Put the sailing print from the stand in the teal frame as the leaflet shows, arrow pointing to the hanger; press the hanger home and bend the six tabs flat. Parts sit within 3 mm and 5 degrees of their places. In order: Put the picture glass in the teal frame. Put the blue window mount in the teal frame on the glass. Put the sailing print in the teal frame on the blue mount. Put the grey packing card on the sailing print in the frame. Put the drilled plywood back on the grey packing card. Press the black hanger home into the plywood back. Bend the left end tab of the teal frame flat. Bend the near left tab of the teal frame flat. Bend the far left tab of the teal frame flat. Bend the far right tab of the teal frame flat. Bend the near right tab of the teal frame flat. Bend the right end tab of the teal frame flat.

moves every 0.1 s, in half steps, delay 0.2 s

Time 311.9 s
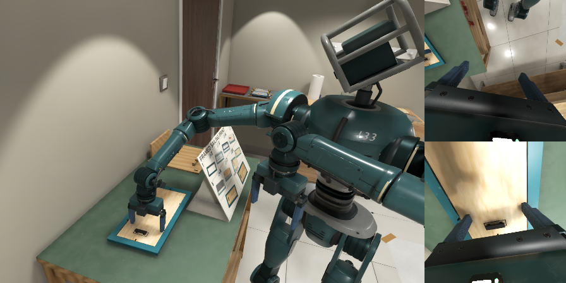C527 R447678429498600501596503472110e491590479 L543609373500600500568500427110e594559318

R480514505498500492500
R496518500
R510512498
R516514497499500498500
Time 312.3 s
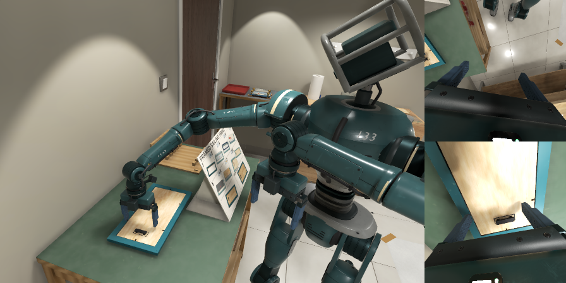C527 R441676430505600499596495472110e491591475 L543608373500600500568500427110e594559318

R516518497
R514522498
R506520499
R503516501
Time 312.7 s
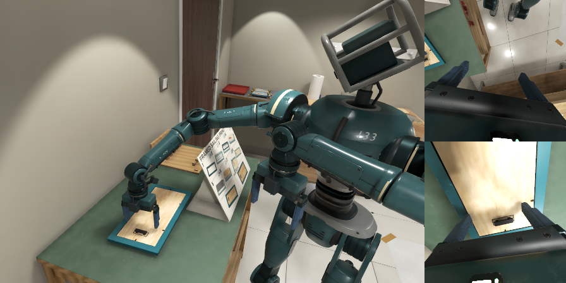C527 R443677429503600498596496472110e491592476 L543608373500600500568500427110e594559318

hold
R503508503
R505486511
R508464527
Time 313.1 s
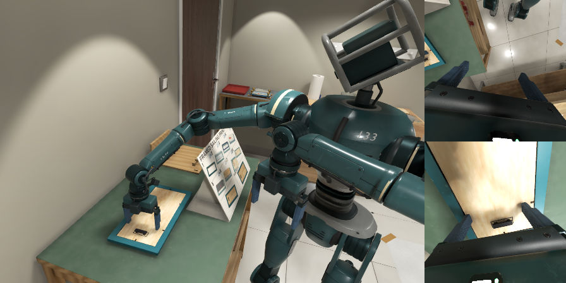C527 R444679429503600499596497472110e491592476 L543608373500600500568500427110e594559318

R512464556
R519484579
R521500594
R521500594
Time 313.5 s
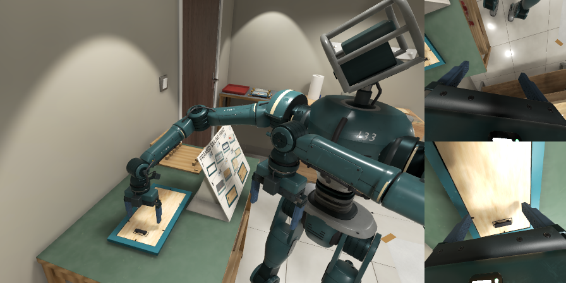C527 R445674435504600498596495472110e492589483 L543608373500600500568500427110e594559318

R520498592500500500500
R520500586
R517500571
R513502553
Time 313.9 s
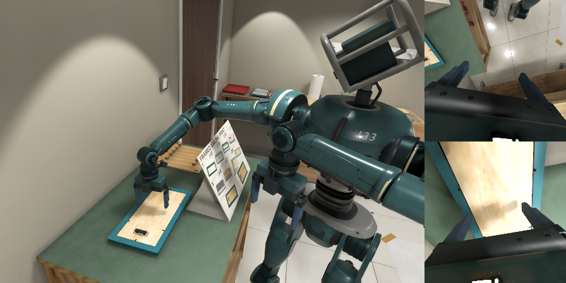C527 R449673454505600498596495472110e498585498 L543608373500600500568500427110e594559318

R506500528
R502500510
hold
hold
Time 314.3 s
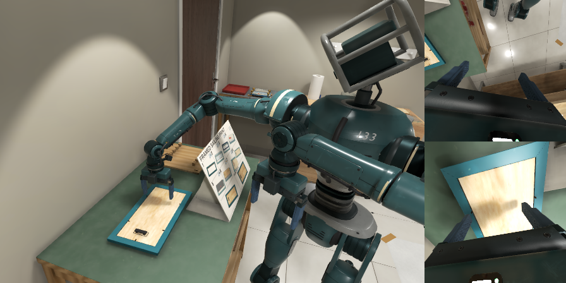C527 R452673466505600498596495472110e502582505 L543608373500600500568500427110e594559318

R503508501
R504516500502500499500
R506520499
R504518498
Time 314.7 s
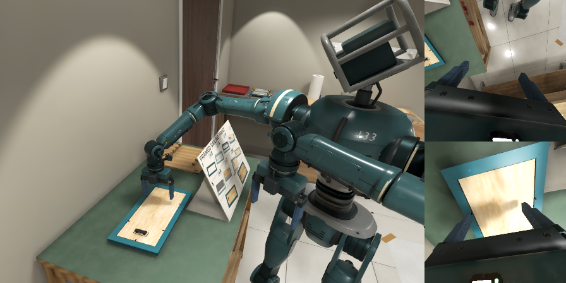C527 R452674466505600498596495472110e502582505 L543608373500600500568500427110e594559318

R508512498
R514510496
R515516495
R515520495
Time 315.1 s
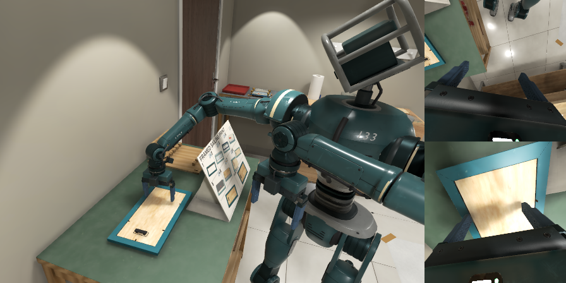C527 R453676466504600499596496472110e501583505 L543608373500600500568500427110e594559318

R510520498
R502518499
hold
R502504499499500498500
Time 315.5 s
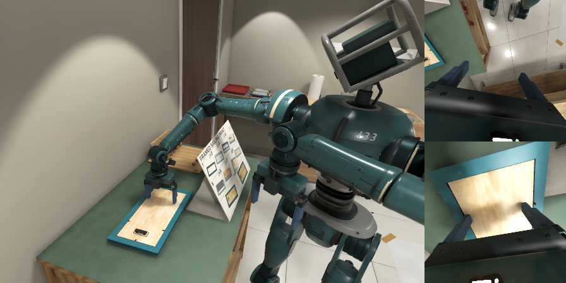C527 R455679465504600499596496472110e502583505 L543608373500600500568500427110e594559318

R510484498501500502500
R522466494501500506500
R531472490503500512500
R531496490503500512500
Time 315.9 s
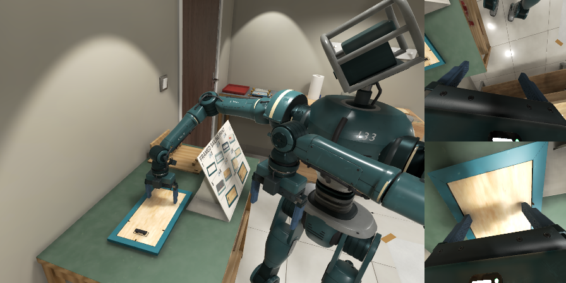C527 R456677465502600500596498472110e502583506 L543609373500600500568500427110e594559318

R519516493503500507500
R504520500
R494512501
R486510504
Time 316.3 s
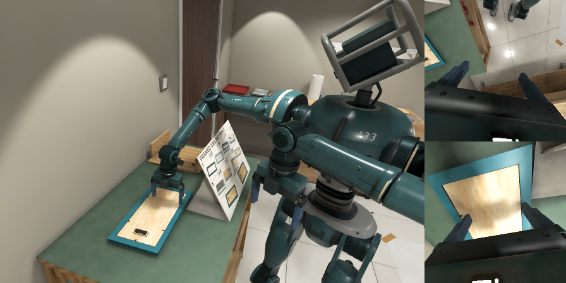C527 R461676464495600502596506472110e505580510 L543608373500600500568500427110e594559318

R485514505
R486518504
R495518503
R498514501
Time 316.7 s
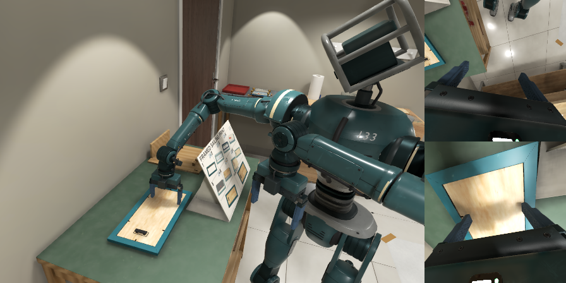C527 R459677464496600502596504472110e504581508 L543608373500600500568500427110e594559318

R500510500
R501504502
R508482512500500500500
R518460525498500496460
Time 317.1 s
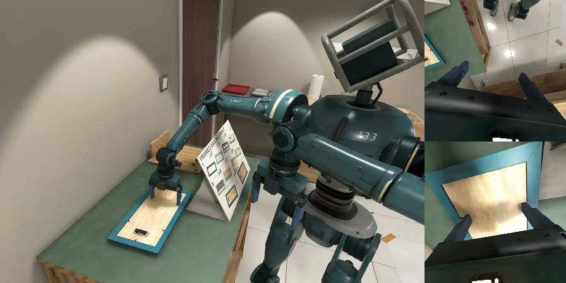C527 R459679464496600502596504472110e503582508 L543608373500600500568500427110e594559318

R533464549497500493460
R547484564495500489460
R545500565496500486466
R534500550497500488500
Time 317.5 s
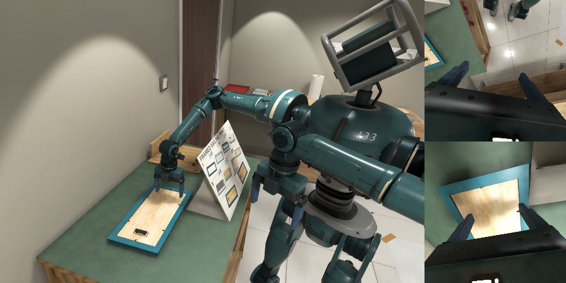C527 R464673471500600501596500472094e508578513 L543608373500600500568500427110e594559318

R519500527
hold
hold
R500500500
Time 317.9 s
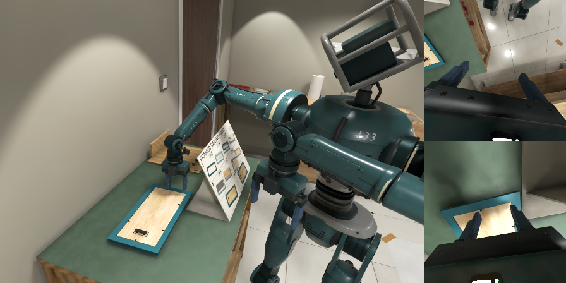C527 R470673480506600498596493472065e513573519 L543608373500600500568500427110e594559318

hold
R500500500
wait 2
R499510498
R501520497499500498500
R501522497
R500520496
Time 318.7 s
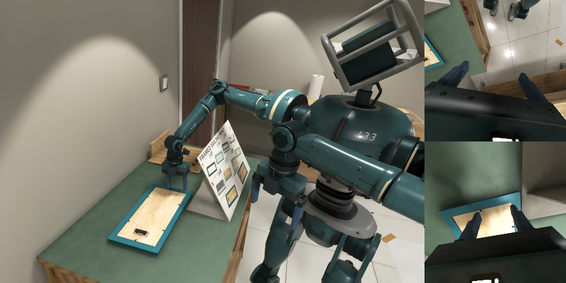C527 R470674480507600499596493472065e513574518 L543608373500600500568500427110e594559318

R498512492
R496512486
R495516485497500499500
R498520490
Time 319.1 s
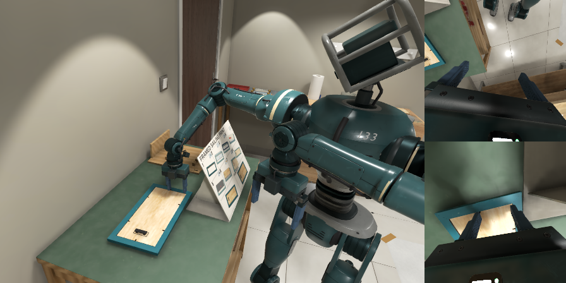C527 R470676479506600499596493472064e511575517 L543608373500600500568500427110e594559318

R500518496
R500512500
hold
R502508499
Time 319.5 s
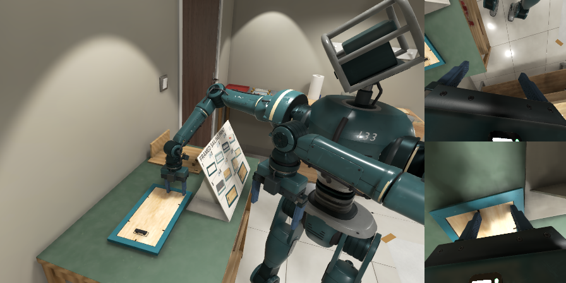C527 R470678477506600498596494471064e510576516 L543608373500600500568500427110e594559318

R502490499
R503472501
R500470500
hold
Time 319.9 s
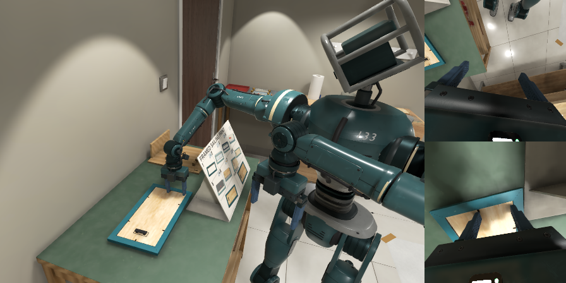C527 R470677477507600498596493472065e510576516 L543609373500600500568500427110e594559318

hold
hold
R497476499
R495448494502500499540
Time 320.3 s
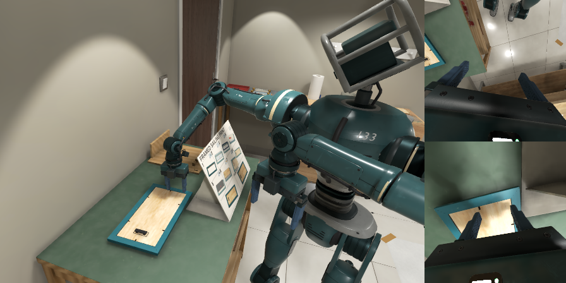C527 R470674477507600498596493472065e511575517 L543608373500600500568500427110e594559318

R483432477504500500540
R468432460507498501540
R459434449509498500533
R457438445509500500500
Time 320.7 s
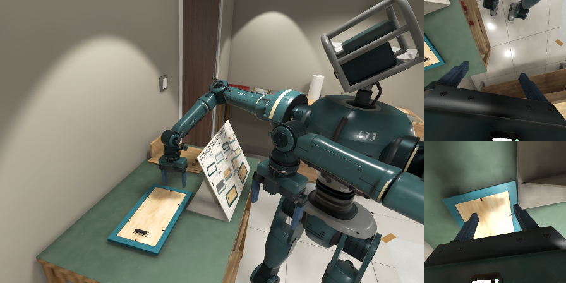C527 R467664474507600500596494472082e513573518 L543608373500600500568500427110e594559318

R457438445510500502500
R458440447510500502500
R456440448510500502500
R459444449509498500500
